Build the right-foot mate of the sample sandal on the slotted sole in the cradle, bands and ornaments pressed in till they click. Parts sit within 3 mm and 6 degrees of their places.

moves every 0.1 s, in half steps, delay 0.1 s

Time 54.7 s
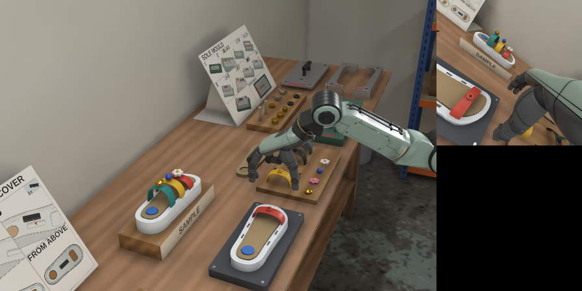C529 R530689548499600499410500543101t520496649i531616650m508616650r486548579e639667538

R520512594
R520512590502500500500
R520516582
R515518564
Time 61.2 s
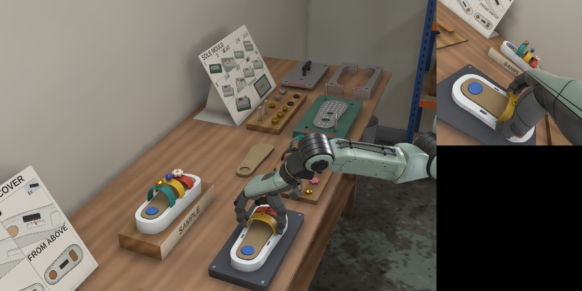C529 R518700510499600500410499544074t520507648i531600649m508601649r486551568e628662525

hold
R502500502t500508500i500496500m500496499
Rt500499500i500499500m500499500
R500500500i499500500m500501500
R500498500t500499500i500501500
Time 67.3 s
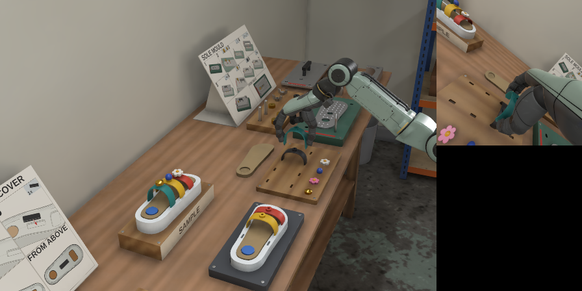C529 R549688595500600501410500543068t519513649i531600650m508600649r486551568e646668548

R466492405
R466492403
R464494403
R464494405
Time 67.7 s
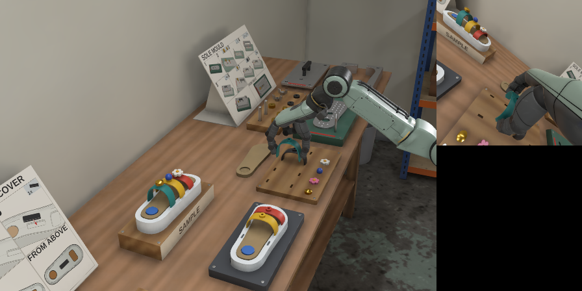C529 R541687574500600501410500543068t519513649i531600650m508600649r486551568e644668543

R464492405
R464492403
R464492403
R466494405
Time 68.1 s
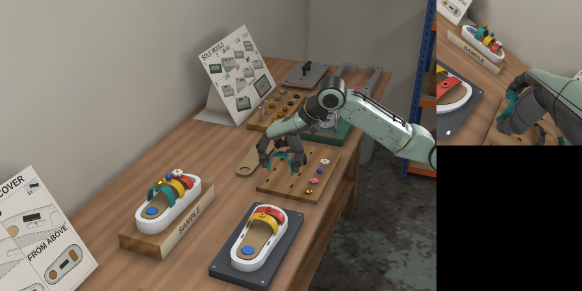C529 R533685552500600501410500543068t519513649i531600650m508600649r486551568e639667539

R464492405
R464492403
R464492403
R466492403
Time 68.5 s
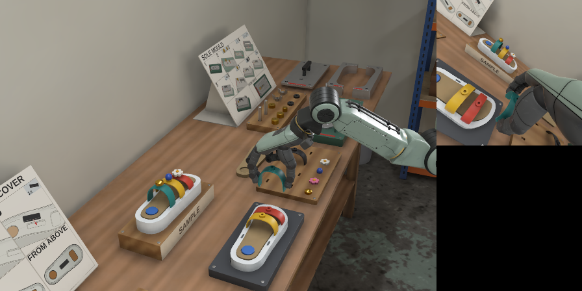C529 R525683531500600501410500543068t519513649i531600650m508600649r486551568e631664532

R466492405500502500500
R464494405
R464502407
R470522419
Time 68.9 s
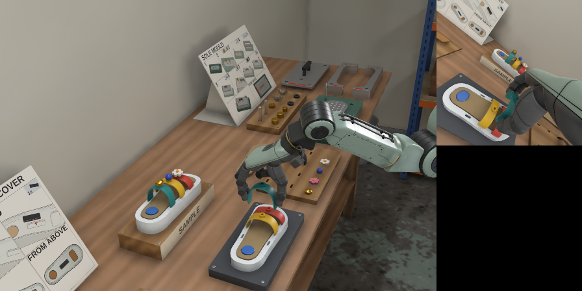C529 R518683510501600501410500544068t519513649i531600650m508600649r486551568e622659523

R477544435
R487552460
R496546486
R500528498
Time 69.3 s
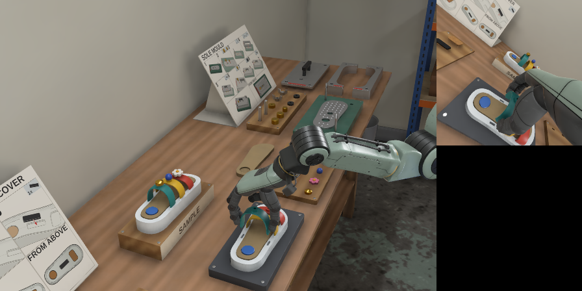C529 R514693500501600501410500543068t519513649i531600650m508600649r486551568e621658520

hold
hold
hold
R500512502498502502500
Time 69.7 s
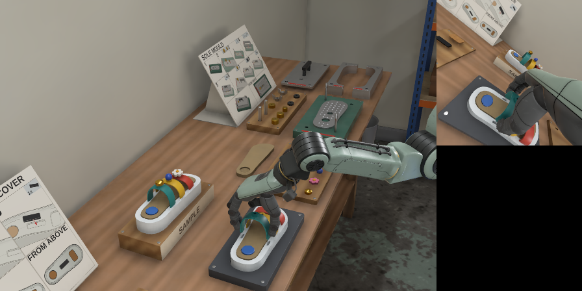C529 R514694500500600501410500543068t519513649i531600650m508600649r486551568e621658520

R500524502496504502500
R502522502
R502514500
R500512500
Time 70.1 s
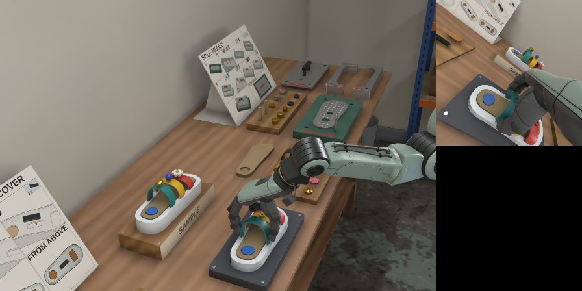C529 R514698500499600499411500545068t519513649i531600650m508600649r486551568e622659520

R500514500
hold
hold
R502508500
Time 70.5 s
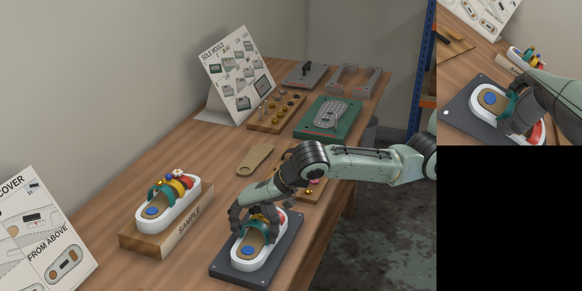C529 R514700500499600499411500545068t519513649i531600650m508600649r486551568e623659520

R502514500
R502520502
R500526502
R500526500
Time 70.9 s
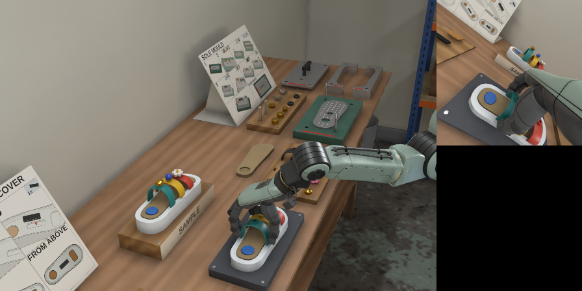C529 R514700500498600499411499545068t519512649i531599650m508600649r486551568e623659521

hold
R502510502
R502500502
R502500500
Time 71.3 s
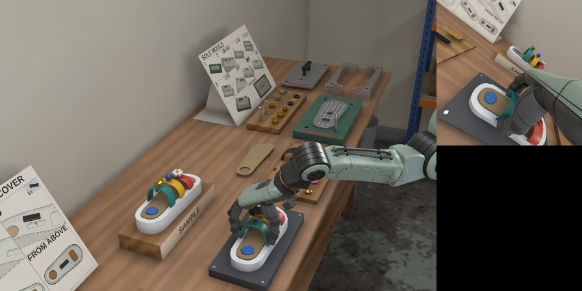C529 R514700500499600499411500545068t519512649i531599650m508600649r486551568e623659521

R502500500
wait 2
Rt500508500i500495500m500496500
R500498502t501500500i500499500m500499500
Rt500499500i500501500m500501500
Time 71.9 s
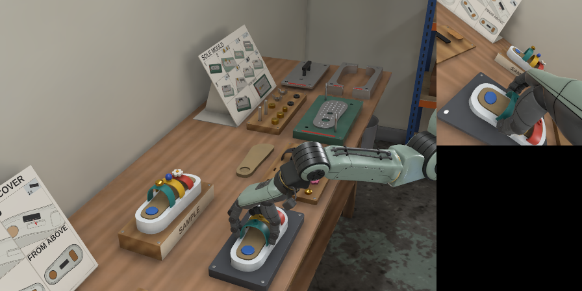C529 R514700500499600499411500545070t520511649i531600650m509601650r486551568e623659521

hold
R500496500t499500500i500501500m500501500
R500492500t500499500i500501500m500501500
R500480500t500495500i500505500m500505500r500500501
R500468500t500492500i500508500m500508500r500498505
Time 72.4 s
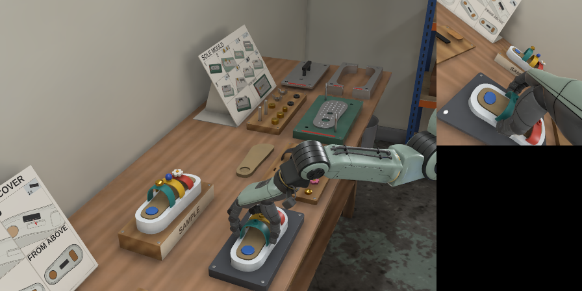C529 R514699500499600499411500545073t519510649i531602650m509602650r486551568e623659520

R500454500t500490500i500510500m500510500r500499506
R500448500t500491500i500510500m500510500r500499507
R500450500r500499506
R500462500r500499505
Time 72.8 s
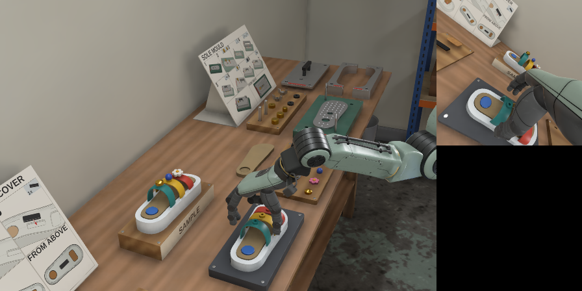C529 R514689500499600499411500545097t519498649i531614650m509614650r486549575e620658520

R500480500
R500492500
hold
R500500500
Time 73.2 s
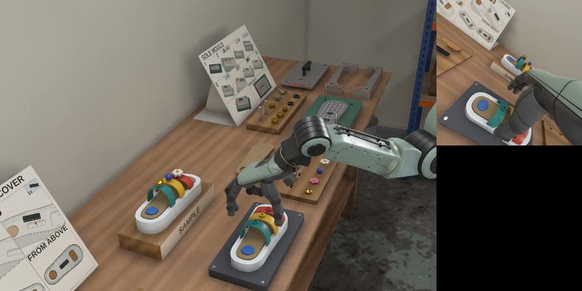C529 R514685500499600499411500545100t519497649i531616650m509616650r486548579e619657519

hold
Rt500499500i498501500m499493499
Rt500496500i494505500m498468491
Rt500493499i492507499m498444466
Rt500492499i492507499m500449447
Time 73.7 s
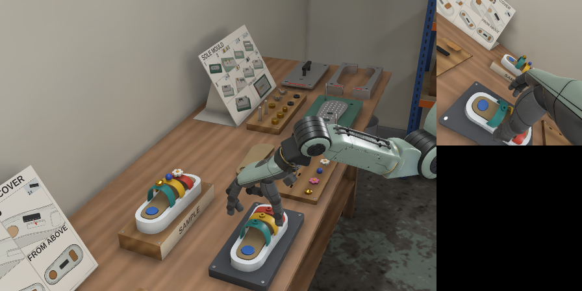C529 R514685500499600499411500545089t519493649i526621650m507580637r486548579e619657519

Ri494504499
hold
Rt501499500m501498492
Rm500500494
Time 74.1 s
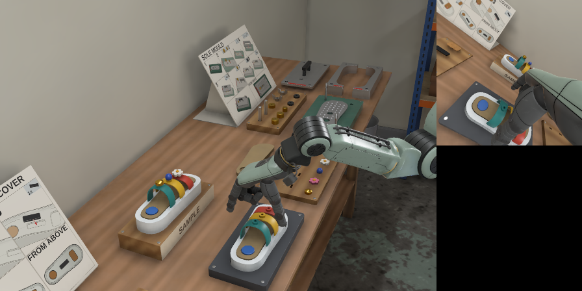C529 R514685500499600499411500545082t519487647i520625648m508553594r486548579e619657519

Rt500505501i499494501m500500496
R510500514t500509501i500489502
R523502531t500511501i500488502
R531506545t500511500i500489501
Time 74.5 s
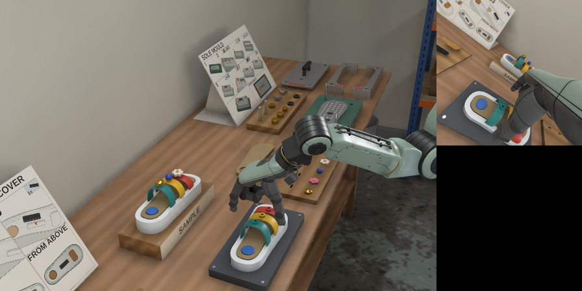C529 R517685503499600499411500545069t520496649i519615650m508553590r486548579e622659521

R535510551t500511500i500489500
R537514553t500511500i500490499
R535516553t500509498i500490494
R535518551t500510491i501491488
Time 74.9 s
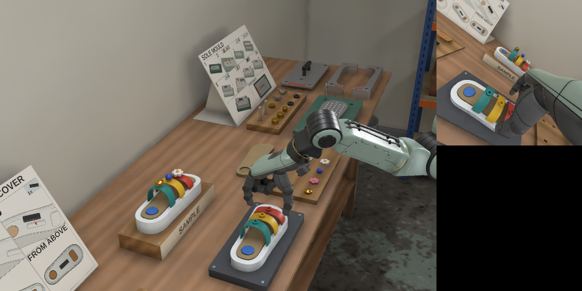C529 R524688515499600499411500545047t520510648i520600648m508553590r486548579e631663527

R535518551502500498500t501511484i502491484
R537518553t502509483i502492487
R537516553t502508489i502491493
R535516551500498500500t501508495i501497497
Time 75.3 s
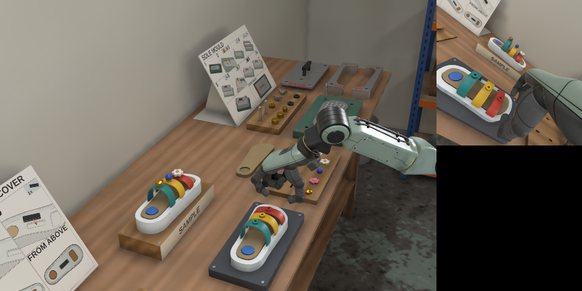C529 R533692526500600499411500545028t522523630i522588631m508553590r486548579e640667532

R535518551t500504498i500498499
R535518553t500501499i500496499
R535516553502500500500i500496500
R537518553t500502500
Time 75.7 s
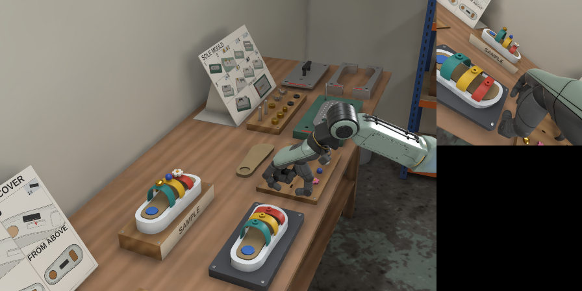C529 R540695538500600500410500544022t522527628i523583630m508553590r486548579e650669536

R537518551t500501500
R535518551t500504499i500497499m500500498r500500499
R535516551t500501500i500499500m501500500r500500501
R535518553i500499500m500500501
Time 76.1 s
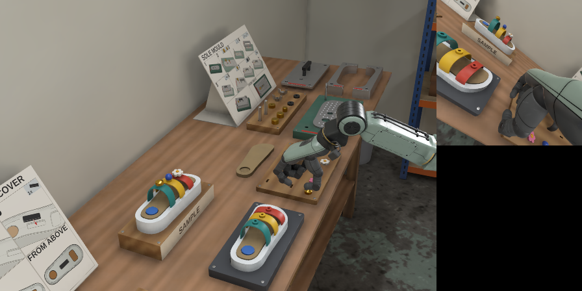C529 R548699550500600500410500544018t522530628i523581630m508553589r486548579e659670537

R535518551t500501501i500501501m500500501r500500501
R533520545i500501500
R527522537502498500500t500501500
R517516524
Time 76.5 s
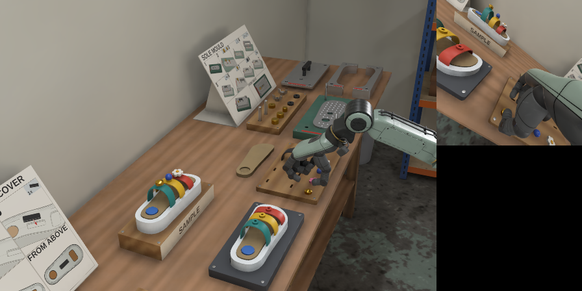C529 R555704560499600500410500543018t522530629i523582630m508553590r486548580e666670537

hold
hold
hold
R500520500
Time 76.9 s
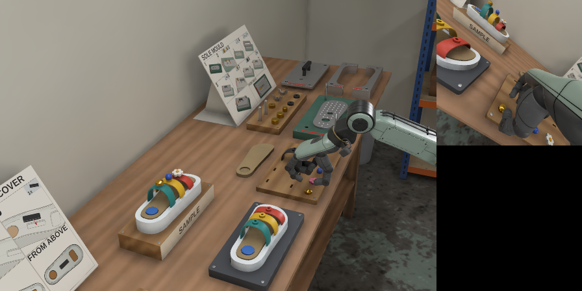C529 R556704561500600500410500543018t522530629i523582630m508553590r486548580e667670537

R502540498
R502542498
R500532500
R500518500
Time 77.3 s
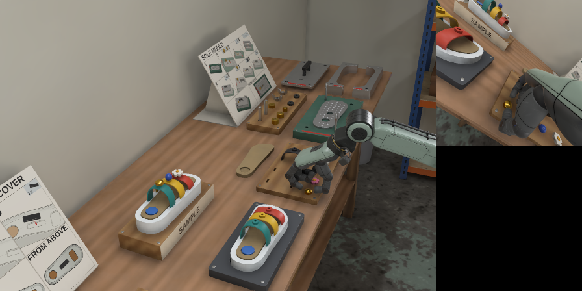C529 R556712561500600500410500543018t522530629i523582630m508553590r486548580e669670537

hold
hold
Rt500503500i500497501
Rt500505500i500496501
Ri500496500
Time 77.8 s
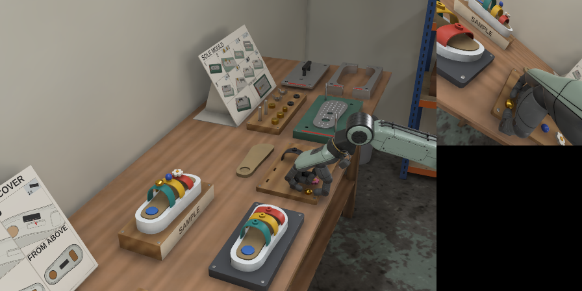C529 R556713561499600500410499543016t522532629i523581630m508553590r486548580e669670536

Rt500503500i501495500
Ri501495500
Rt500501500
Rt500502500i500496501
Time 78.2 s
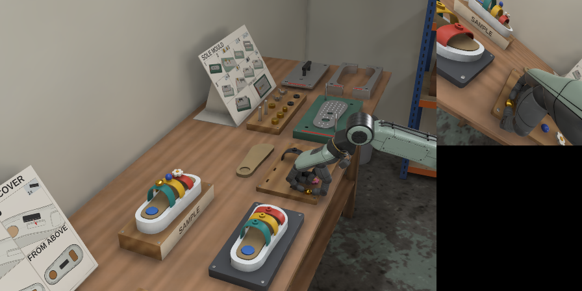C529 R556713560500600500410499543009t522536629i524575630m508553590r486548580e669670536

Rt500503500i499500500
Rt500500499i500499499r500500499
Rt500502498i500497498m500500497r500500497
Rt501504498i501495498m500499496r500500496
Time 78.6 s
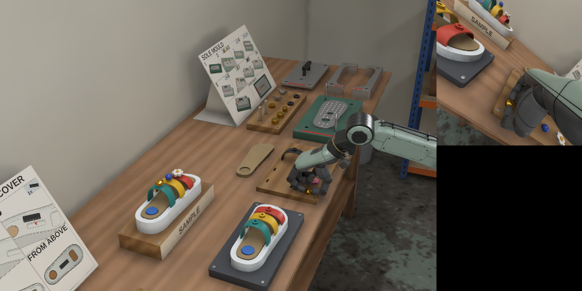C529 R556713560500600500410500543008t522536628i524574630m508553589r486548579e669670536

Rt501503499i501496499
Ri500497500m500500496r500500497
Rt500501500i500498500m500500496r500500497
Rm500500496r500500497
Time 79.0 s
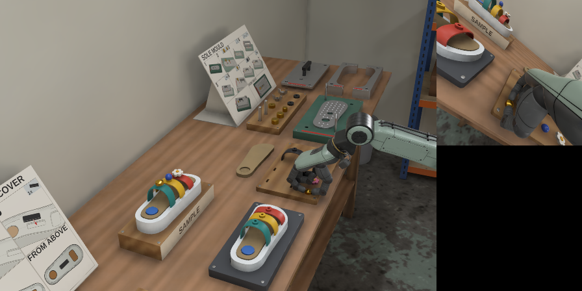C529 R556713560500600500410499543007t523537628i524573630m508552583r486548574e669670536

Rt500502499m500501497r500501497
hold
R500498500
R500494500
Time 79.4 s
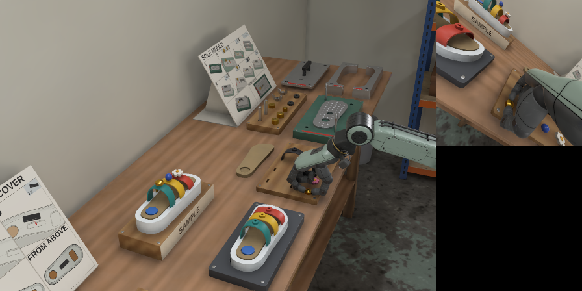C529 R556713560500600500410500543007t523537628i524573630m508553581r486549572e669670536

R500488500
R500482500
R498472498
R496458492
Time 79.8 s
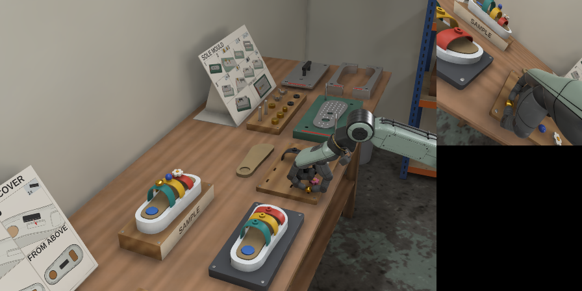C529 R556709560500600500410499543007t523537628i524573630m508553580r486549571e668670537

R483448476
R465444453
R450450431i501497498r500501500
R442462419t500503499i501496498m500500498r500501498
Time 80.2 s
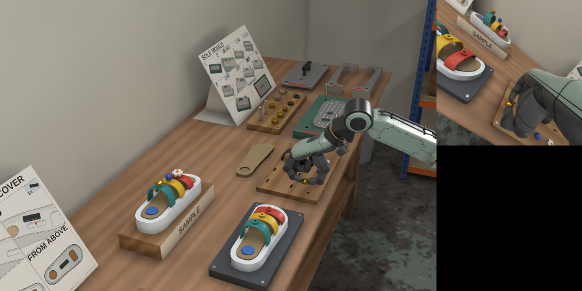C529 R549697551499600501410499543007t523537628i524573630m508553580r486550571e660670537

R440472415t500504499m500500497
R440474415i501496498r500501497
R440472415t500505498i500495498m500501498
R440472415m500501498
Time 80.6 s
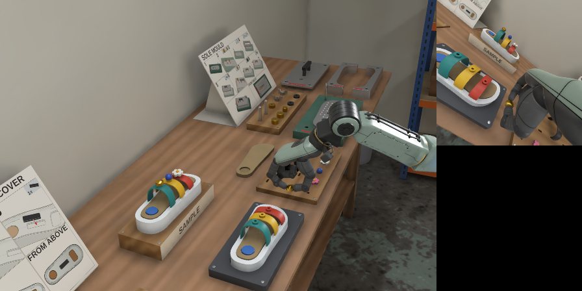C529 R536691532500600501410499543007t522537628i524573630m508553577r486551568e644668534

R440472413t501506498i501494498
R440472413
R442472417
R444474419
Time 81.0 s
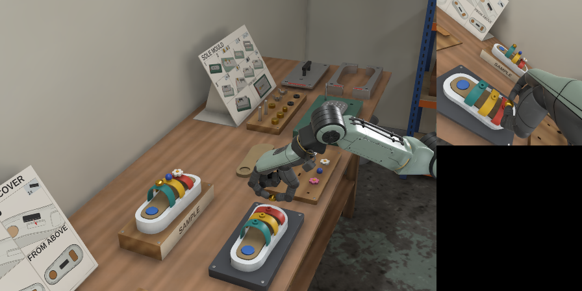C529 R523685513500600501410500543007t522537628i524572630m508554576r486551568e628662526

R450482429
R463494447
R477500467
hold
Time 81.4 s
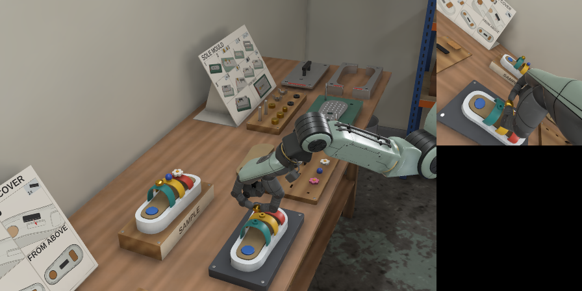C529 R514683500500600501410500543007t522537628i524572630m508554576r486551568e619657519

hold
hold
hold
R500514500
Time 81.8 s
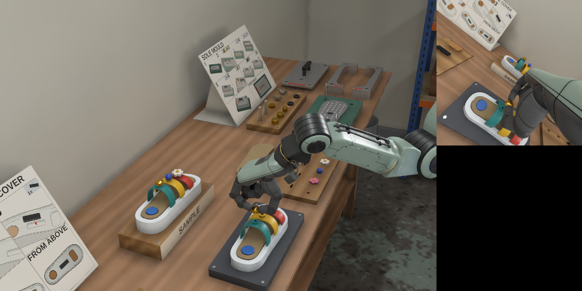C529 R514683500500600500410500543007t522537628i524572630m508554576r486551568e619657519

R500526502
R500528502
R500522502
R500516500
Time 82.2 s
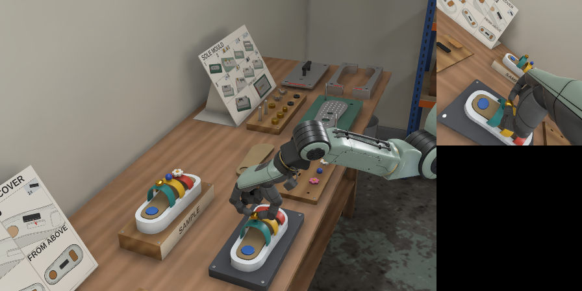C529 R514689500500600500410500543007t522537628i524572630m508554576r486551568e620658520

R500512500
R500508500
R502508500
hold
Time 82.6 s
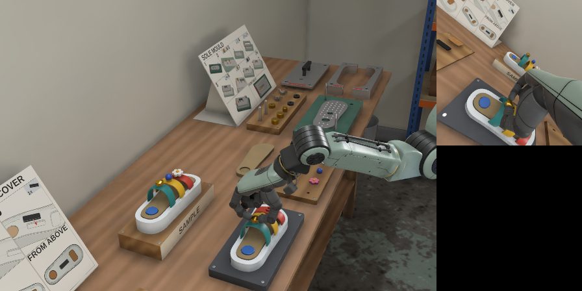C529 R514691500499600500410499543007t522537628i524572630m508554576r486551568e621658520

hold
hold
R500502500t500503499i500497498
Rt500501500i500499500
R500500502t500499500i500501500
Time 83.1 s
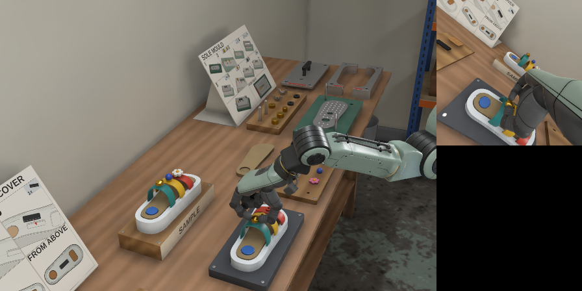C529 R514691500499600500410499543007t522537628i524573630m508554576r486551568e621658520

hold
R500496500t500499500i500501500
R500490500t500498500i500502500
R496484504t500494502i499506500m500500501r500500501
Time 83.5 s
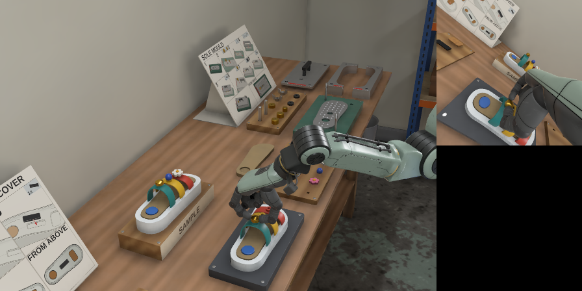C529 R514690500500600500410500543010t522535629i524574631m508554576r486551568e621658520

R490482506t500493501i499508500m500499506r500498505
R480486510t500496500m500498509r500497508
R474494513t500500499m500498509r500498508
R480500508m500500507r500499506
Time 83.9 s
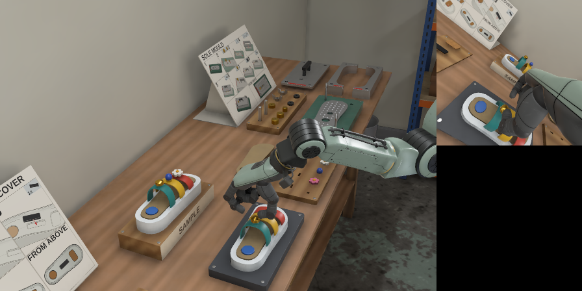C529 R510687502500600500410500543018t522529629i523582631m508552585r486548576e617656520

R492506504
R498512502m500501503r500500502
R500514500
R502518500m500500501
